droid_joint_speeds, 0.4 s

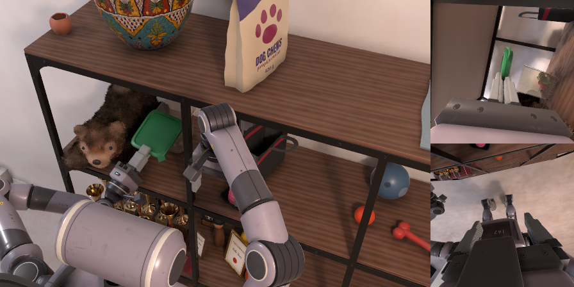R joints 163 10 -122 67 -21 110 -132, 328 -96 312, 0 0 -100, 0 -100 0, 94. L joints 103 62 -117 128 -40 -66 -150, 523 222 148, 90 -19 39, 39 -7 -92, 6. Torso joints 282. Camera -365 -414 1151, 67 31 -67, 42 -91 -1

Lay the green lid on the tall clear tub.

[0.00, -0.02, 0.00, -0.06, 0.00, 0.04, -0.01, 0.00, 0.53, -0.28, -0.05, -0.46, 1.34, 0.41, -0.46, 1.00, -0.010]
